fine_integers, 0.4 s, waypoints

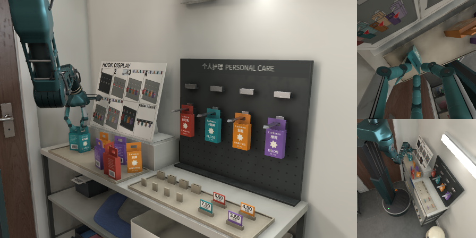R 132 479 121, 0 0 -100, -40 -92 0, 24, tips 0 -20 152, 17 10 153, -17 10 153. Base. Camera 265 -838 427, 22 95 -21, 97 -23 0
13156,47897,12139,-30725,6447,-72,2376,0,-2042,15238,1745,1007,15257,-1730,999,15295,0,0,0

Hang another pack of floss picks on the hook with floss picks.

13129,47936,12035,-30709,6453,-56,1291,0,-1512,15239,1245,707,15257,-1209,686,15296,0,-2,0
